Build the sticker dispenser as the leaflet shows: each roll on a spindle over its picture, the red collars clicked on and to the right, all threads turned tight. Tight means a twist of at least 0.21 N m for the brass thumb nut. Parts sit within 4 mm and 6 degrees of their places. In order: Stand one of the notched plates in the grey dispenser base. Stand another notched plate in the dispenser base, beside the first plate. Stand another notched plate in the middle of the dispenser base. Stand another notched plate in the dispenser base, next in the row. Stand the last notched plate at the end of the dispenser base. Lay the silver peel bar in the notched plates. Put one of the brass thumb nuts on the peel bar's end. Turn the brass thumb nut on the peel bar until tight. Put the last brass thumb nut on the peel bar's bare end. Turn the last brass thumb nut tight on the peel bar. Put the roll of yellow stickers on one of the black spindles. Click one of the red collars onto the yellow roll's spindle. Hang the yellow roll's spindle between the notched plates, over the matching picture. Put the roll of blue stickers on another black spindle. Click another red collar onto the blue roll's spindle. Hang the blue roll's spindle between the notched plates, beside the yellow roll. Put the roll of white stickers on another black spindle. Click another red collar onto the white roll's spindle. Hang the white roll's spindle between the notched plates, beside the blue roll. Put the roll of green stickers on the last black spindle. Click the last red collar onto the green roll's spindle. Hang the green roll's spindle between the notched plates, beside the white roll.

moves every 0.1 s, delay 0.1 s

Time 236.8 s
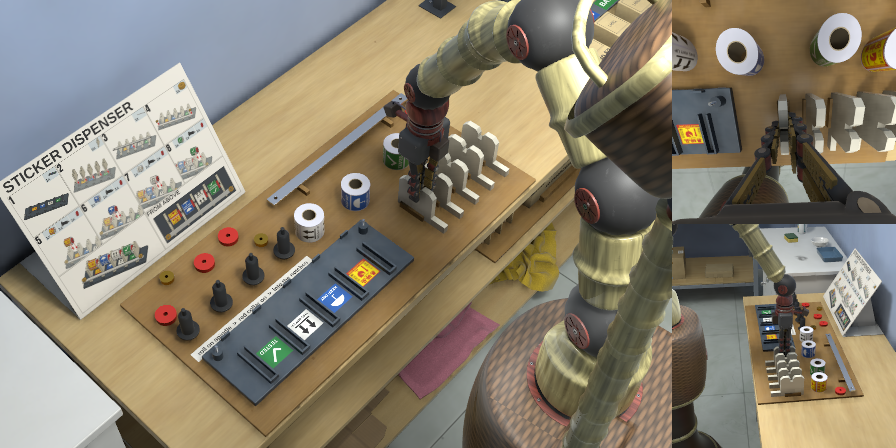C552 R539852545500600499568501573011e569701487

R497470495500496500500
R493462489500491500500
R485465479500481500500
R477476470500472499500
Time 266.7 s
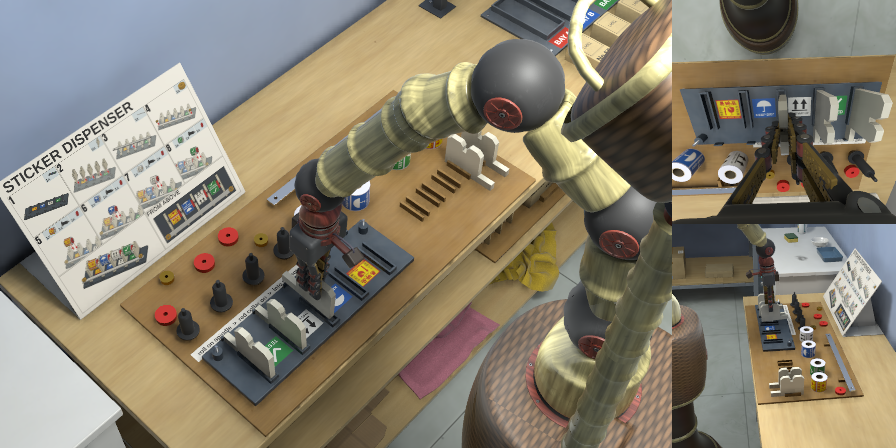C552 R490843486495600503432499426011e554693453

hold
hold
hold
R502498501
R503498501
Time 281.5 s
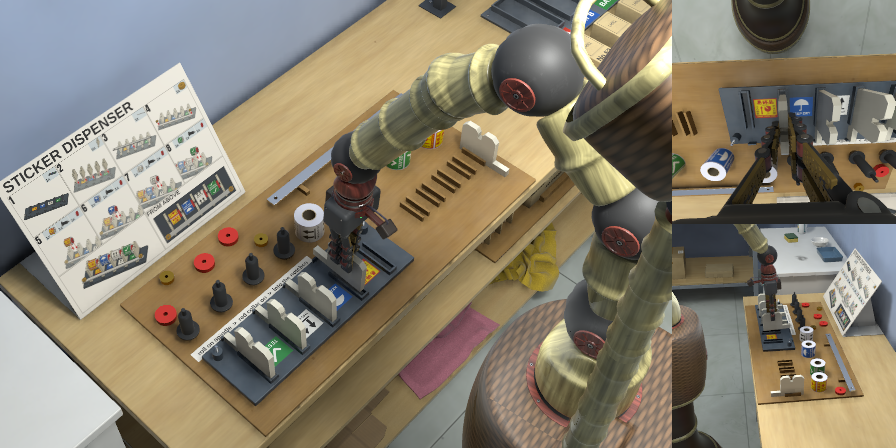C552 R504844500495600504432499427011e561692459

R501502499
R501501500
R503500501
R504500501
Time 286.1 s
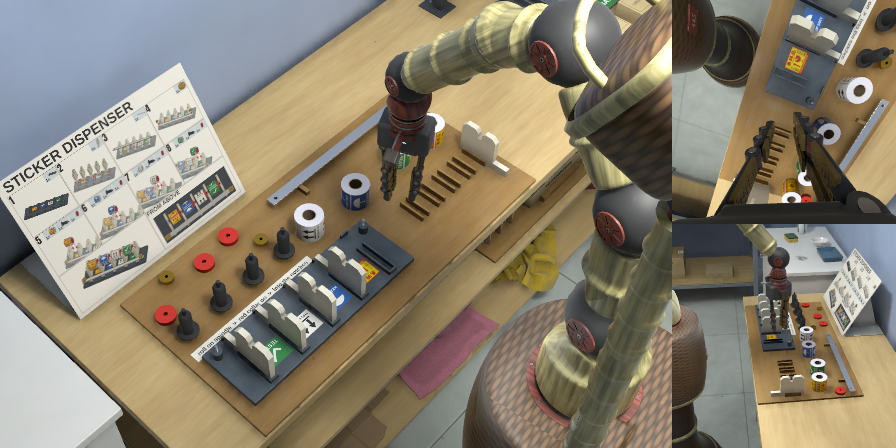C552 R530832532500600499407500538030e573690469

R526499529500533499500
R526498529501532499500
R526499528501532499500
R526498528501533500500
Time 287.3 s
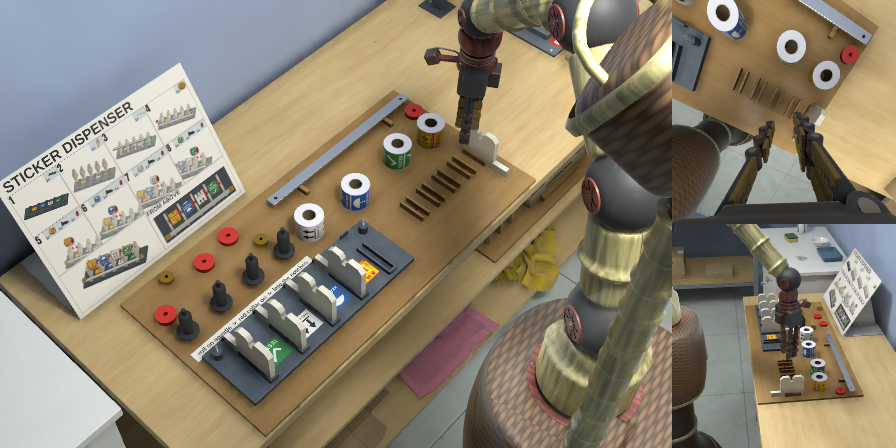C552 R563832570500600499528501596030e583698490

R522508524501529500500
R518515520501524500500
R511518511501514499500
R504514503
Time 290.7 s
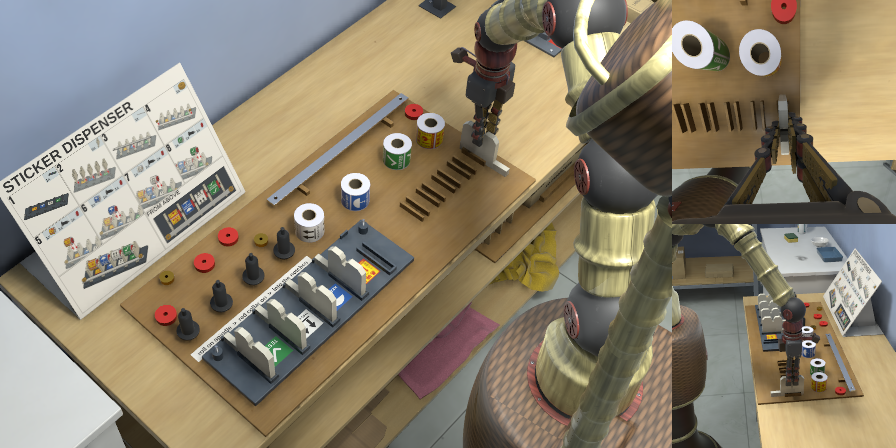C552 R573851582501600499568500574011e585710505

R497458493500494500500
R491458486500484500500
R484468478499474499500
R480481474499468499500
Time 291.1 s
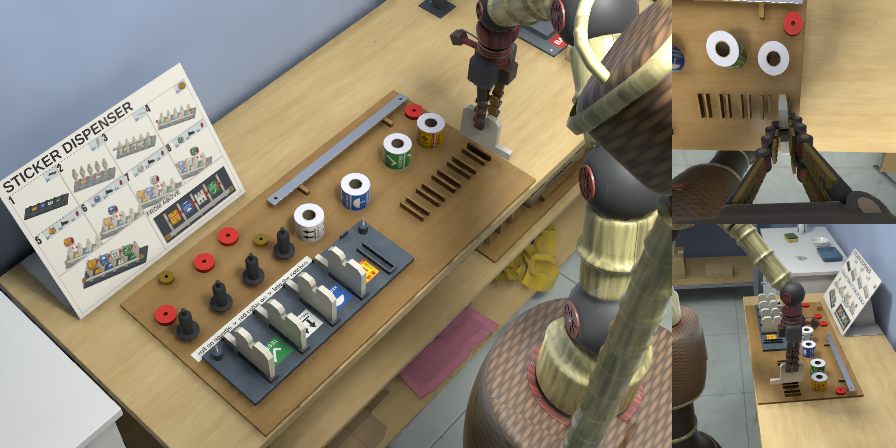C552 R571836579501600500559499581011e586702497

R478491474499466499500
R479497474499466499500
R480498474499466499500
R480498473499466500500
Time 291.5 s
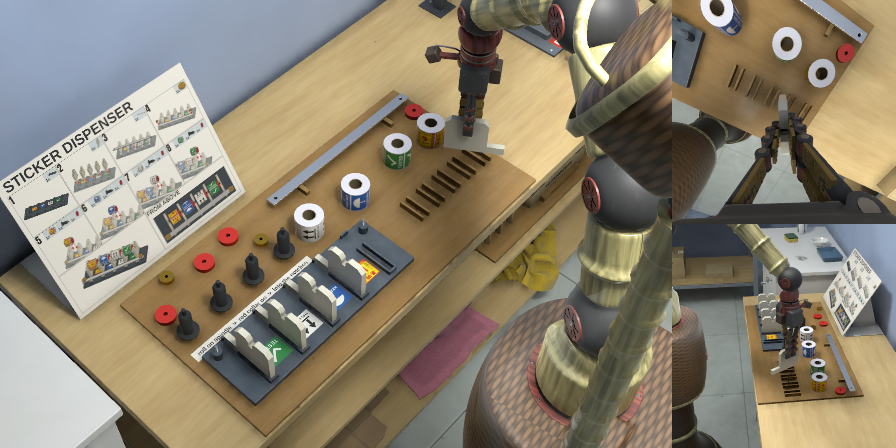C552 R562832569503600500514499599011e582697489

R479498473500466500500
R479498473500466500500
R479498473500466499500
R479498474499466499500
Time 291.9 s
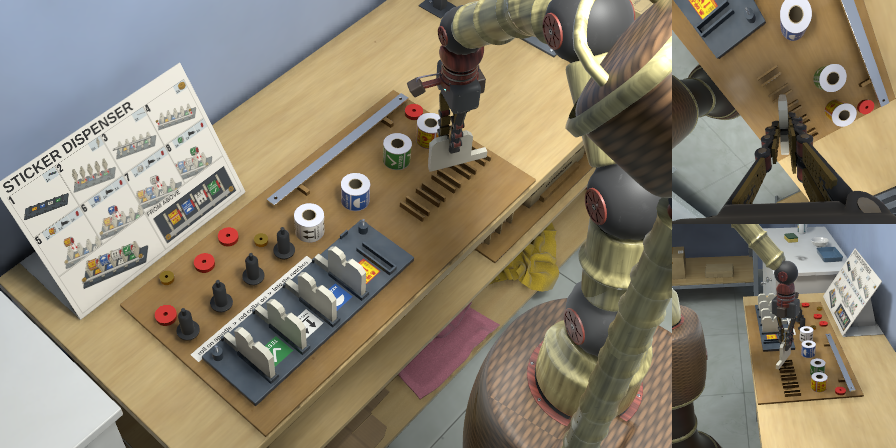C552 R553832558503600501464500593011e579694482

R479498473499467499500
R479498474500467500500
R480498473500466501500
R480498473500466501500
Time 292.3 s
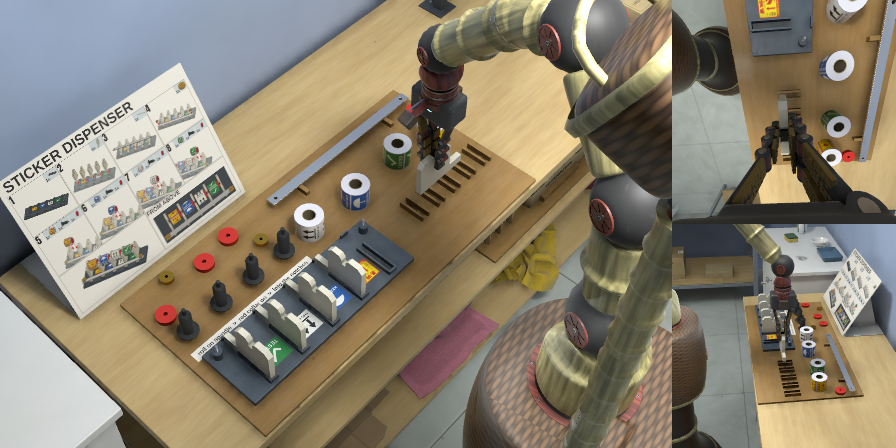C552 R544832547503600503424501565011e577692475

R479498474500466500500
R479498474500466500500
R479498474500466501500
R480498474500467501500
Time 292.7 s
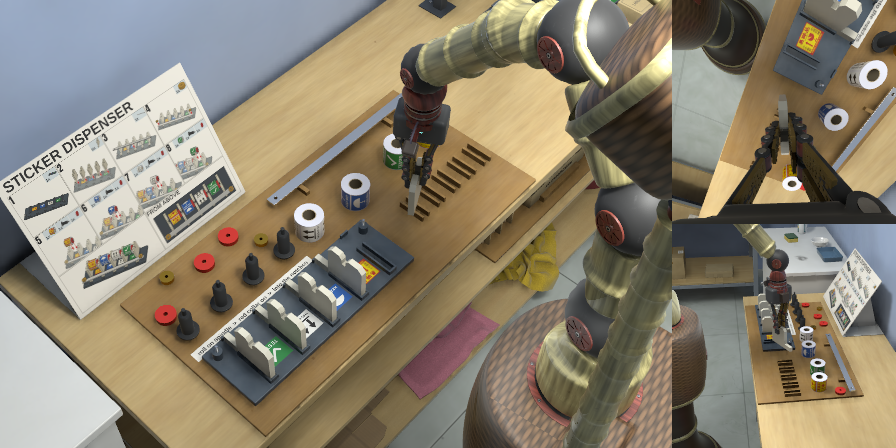C552 R535832536501600504402501520011e575690469

R480498474501467501500
R479499474501466501500
R479499474500466501500
R480501474500467500500
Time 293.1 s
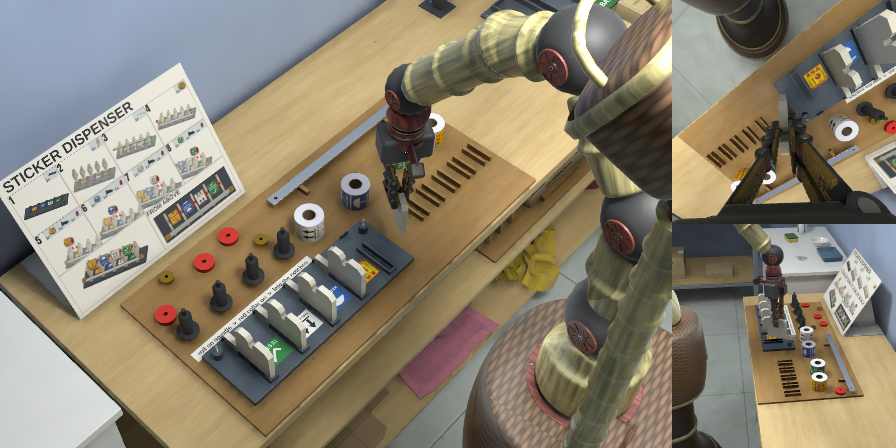C552 R526832526498600506404500470011e574688463

R481506476500468500500
R485515481500475501500
R490523487500483501500
R496523494500491501500
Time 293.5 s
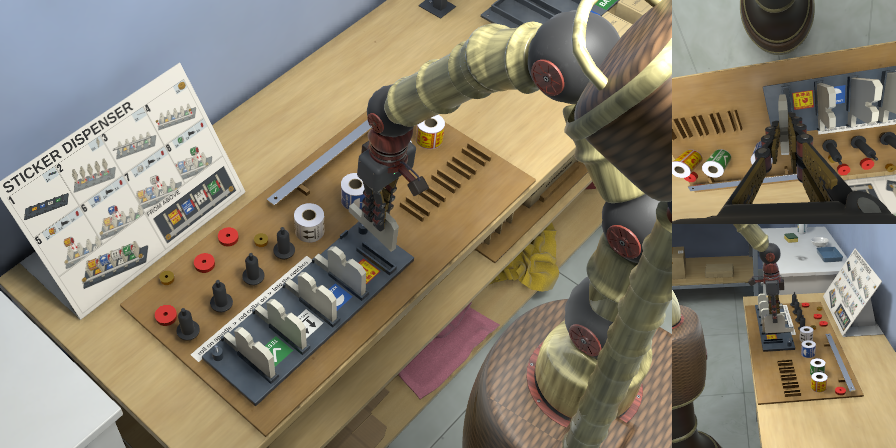C552 R518835516496600504427500432011e570689461

R500517498
R501507500
hold
hold
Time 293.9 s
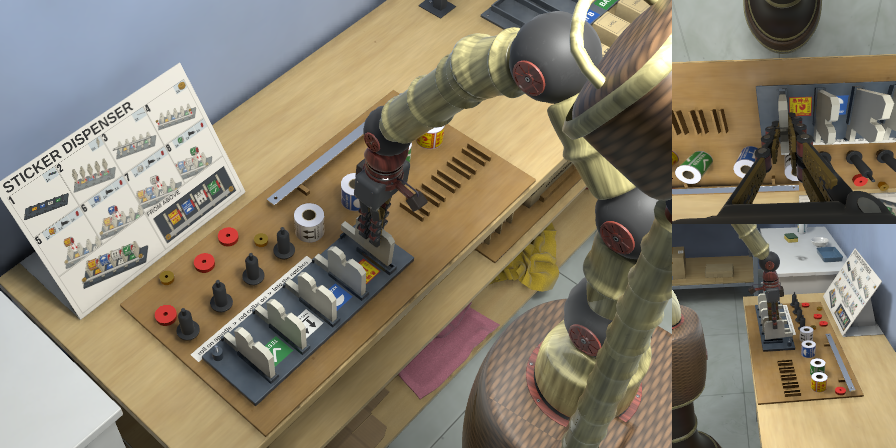C552 R517843514495600504432499426011e567692464

hold
hold
R502499501
hold
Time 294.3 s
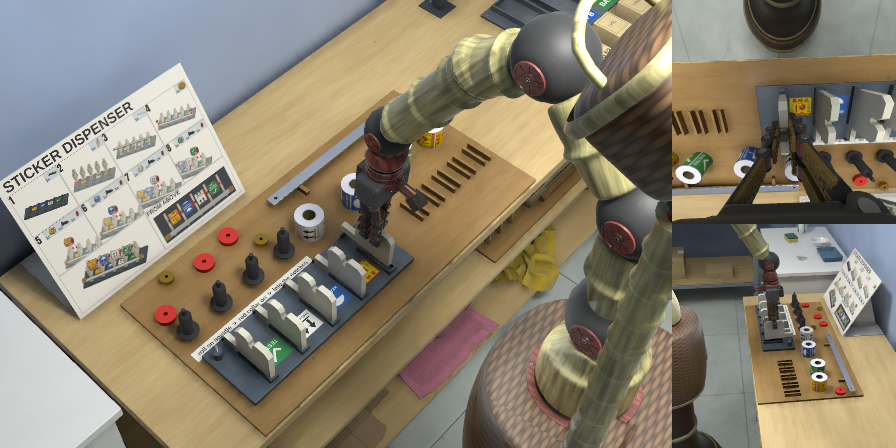C552 R517843514495600504432499426011e567692464

hold
R501498500
R501498500
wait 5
R502499500
R502501499499500500500
R502503499
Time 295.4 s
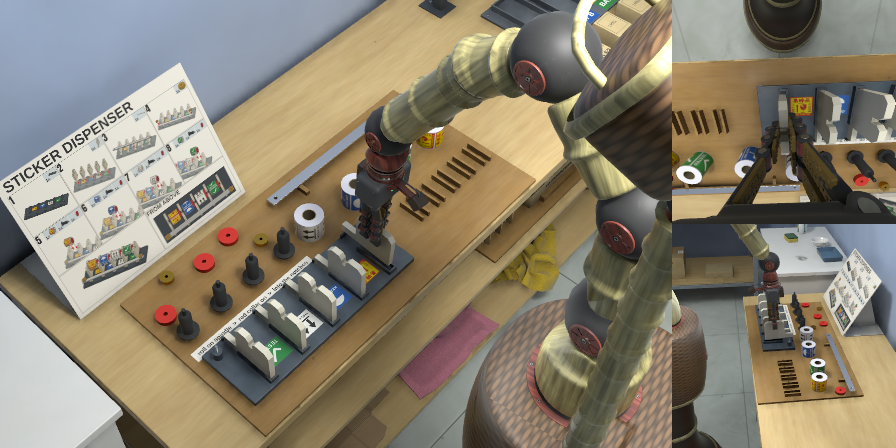C552 R517843515495600504432499426011e567692464

R501503499
R501501499500500501500
R502500500
hold
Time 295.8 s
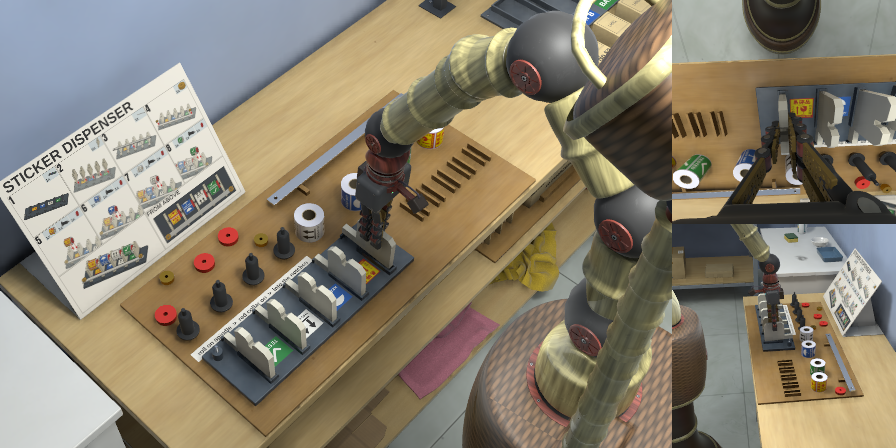C552 R517845514495600503432499426011e566693465

R503500499
R503500498
R503500498
R502500499500500499500
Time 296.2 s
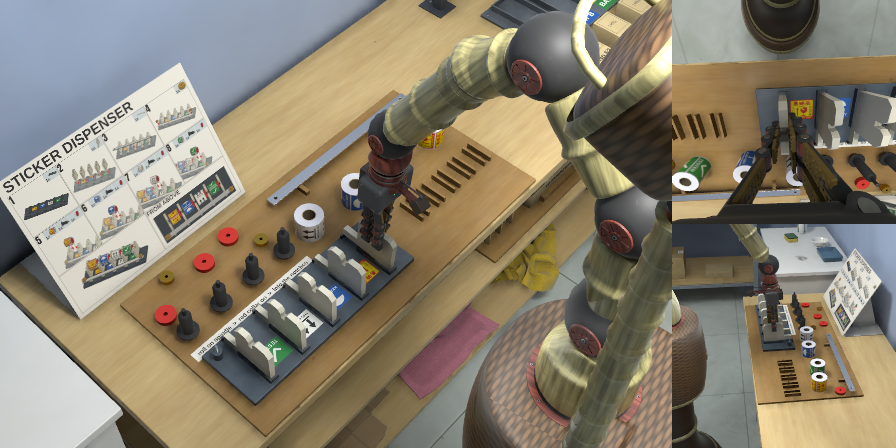C552 R518846514494600503432498427011e566693465

R500502500498500498500
R500504501497500497500
R499504502497500497500
R499504502498500497500
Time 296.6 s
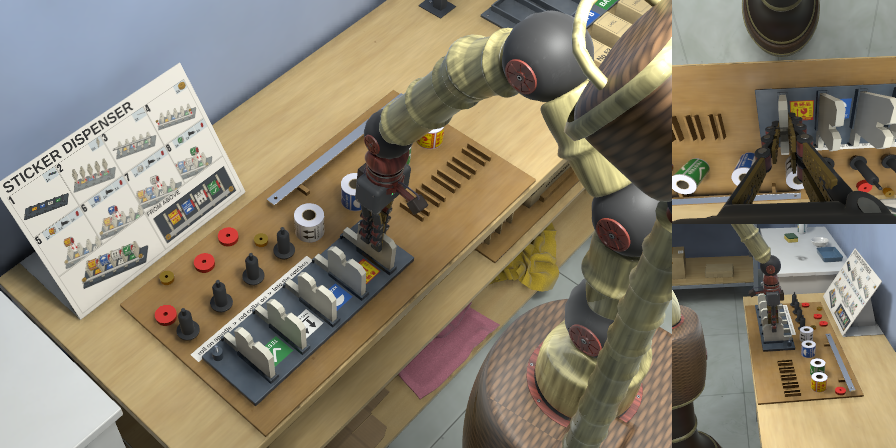C552 R517847514497600501432498427011e564694467

R500501501499500498500
hold
hold
R501500500500500500513
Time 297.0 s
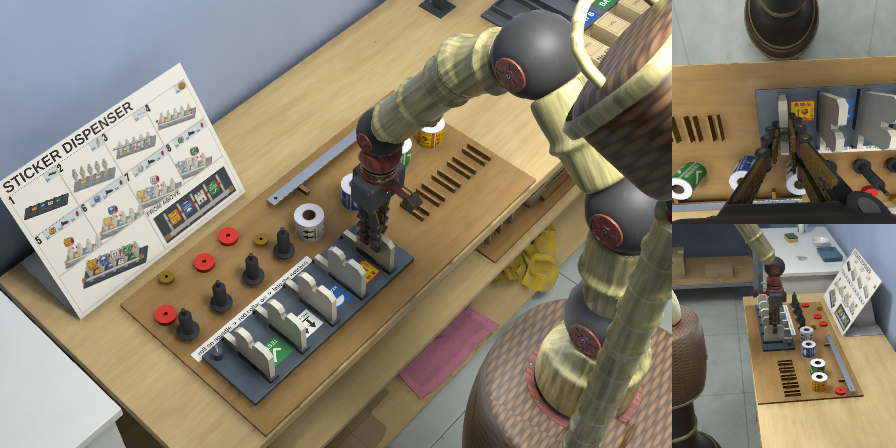C552 R517848515499600498432499427011e562696469

hold
hold
hold
hold
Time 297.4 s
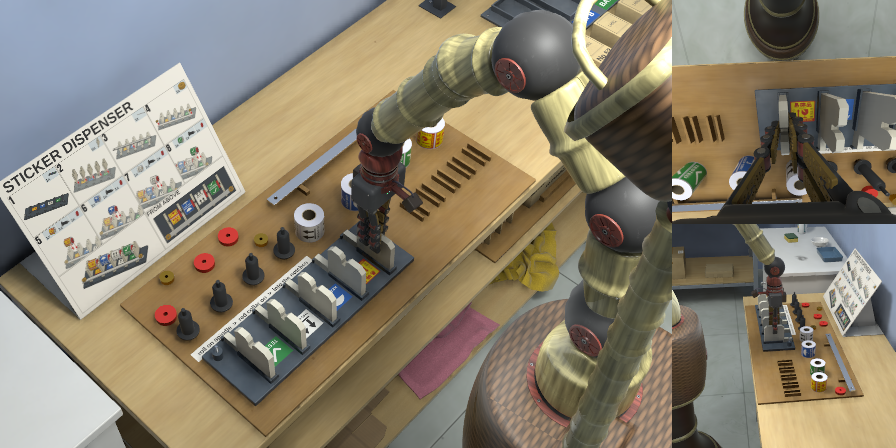C552 R517849515500600498432498427016e562696469

hold
hold
hold
R501492500
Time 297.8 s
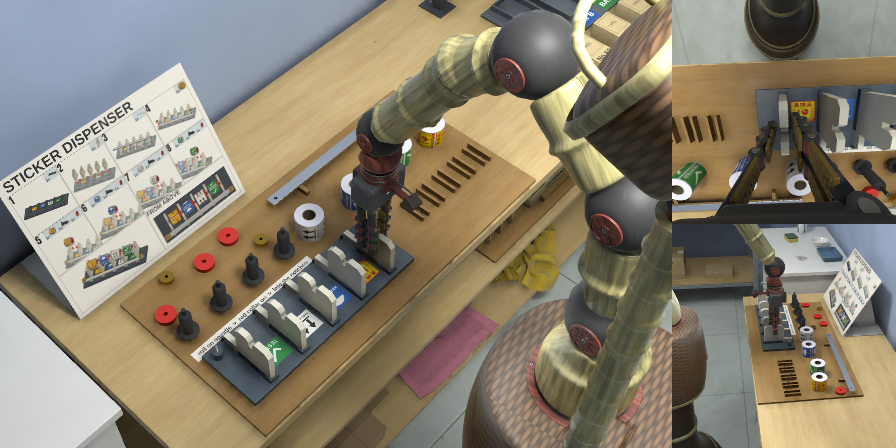C552 R517849515500600498432499427024e562696469

R501485500
R501472502500499500500
R499464506500495500500
R494464519500486500500
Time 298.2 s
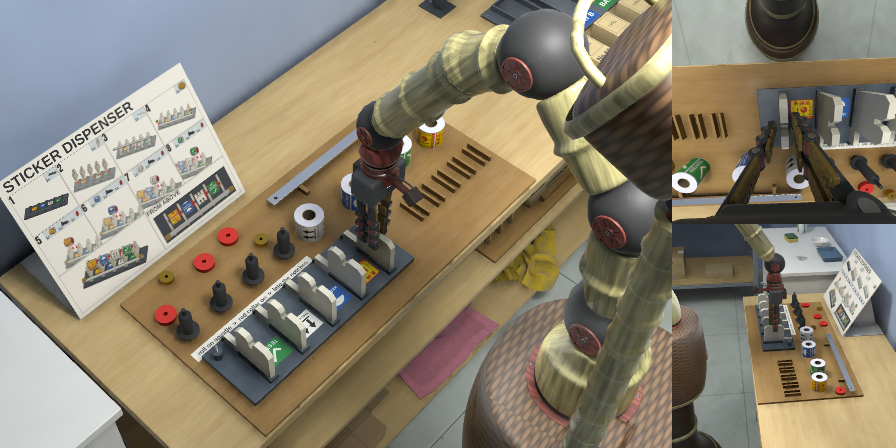C552 R517843515500600498432499426024e565693467

R490474532500477500512
R486486543500471500500
R485496546500469499500
R485499545500469499500
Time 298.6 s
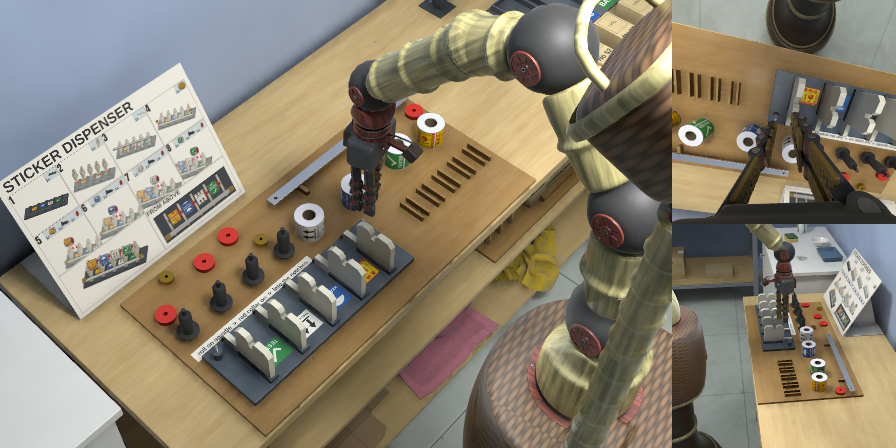C552 R513832527499600498457498410025e565693469

R485498544501469500500
R486497544502468501500
R486498544502468501500
R485498544501469500500
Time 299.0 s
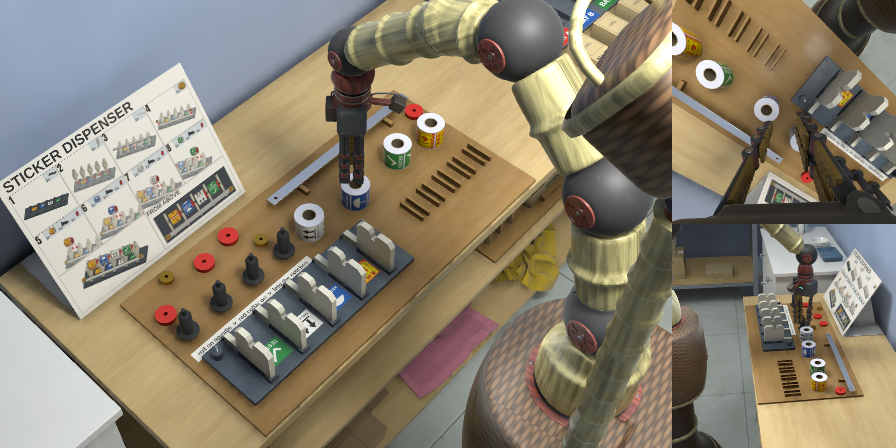C552 R506832546501600498502498400036e558700481

R485499544501469500500
R485500544501468501500
R486503542501469501500
R487511537502473500500
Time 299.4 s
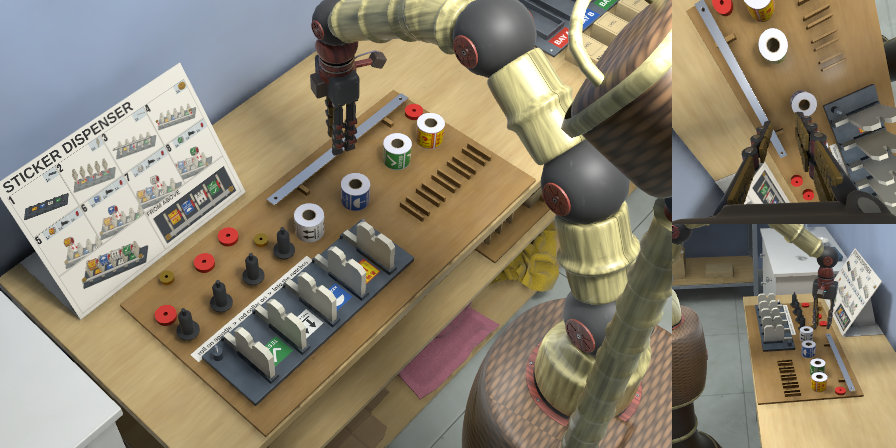C552 R499832566501600498547497412036e553709493

R489521529502479500500
R494530517501487501500
R497533508501494501500
R500533501
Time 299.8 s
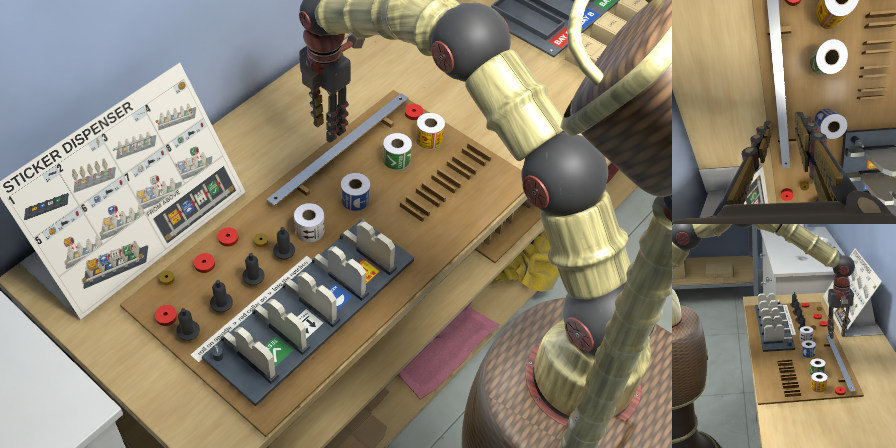C552 R494841579502600498572498431036e547721503

R500531498
R500524498
R500516498
R500506499
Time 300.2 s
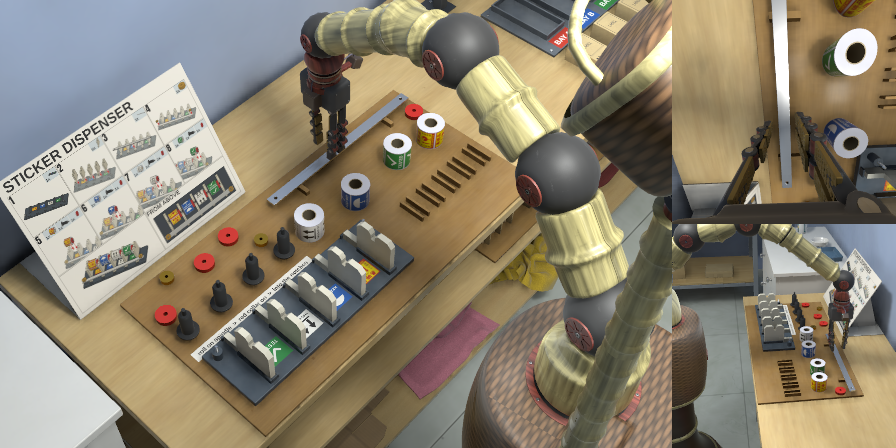C552 R494854579502600499573498432036e545728507

R501501498
hold
hold
hold
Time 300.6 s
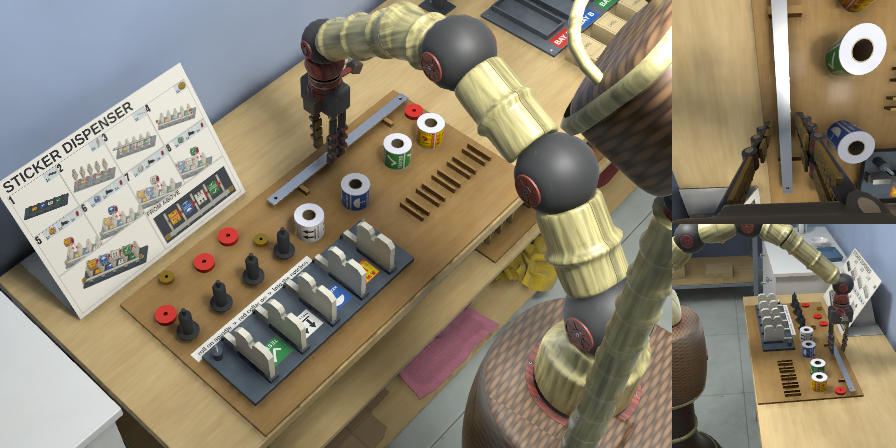C552 R494856579501600499573499432036e545729507

hold
R500498498
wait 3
R500498498500499500500
hold
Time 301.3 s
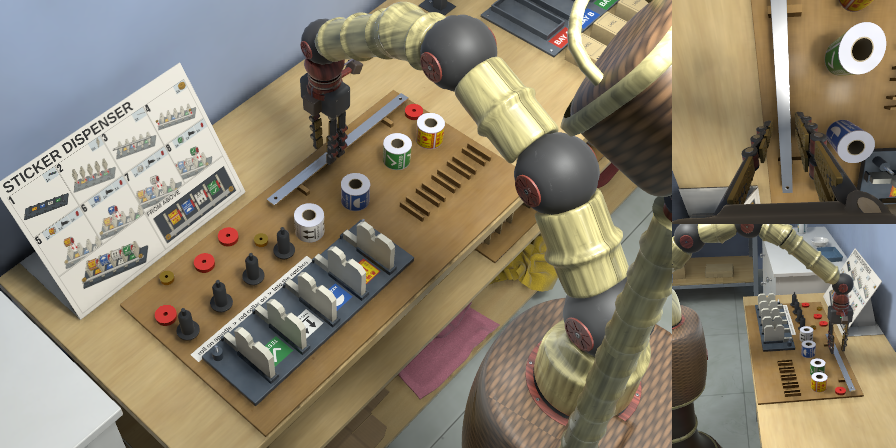C552 R494856579501600499573499432036e545729507

hold
hold
R502504499
R503510500500500501464
R503514500
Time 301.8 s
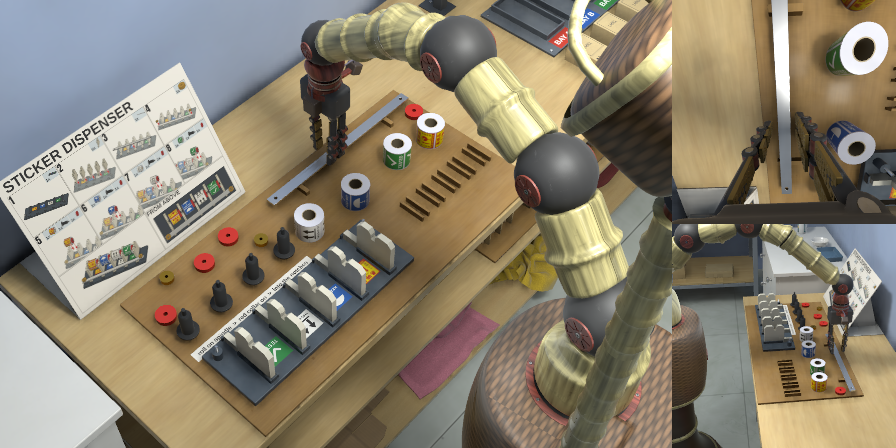C552 R494858579501600499574498432036e544729507

R501512500
R501507498
hold
hold
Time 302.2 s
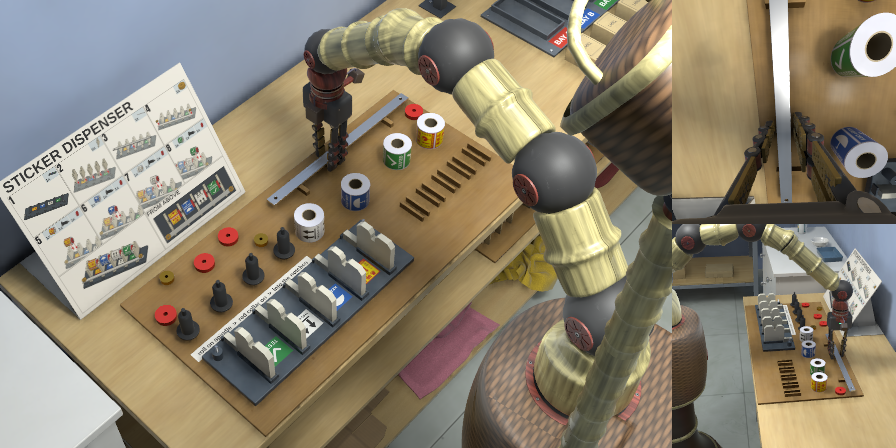C552 R495863579500600499574499432028e544732509

hold
R500498499
hold
hold
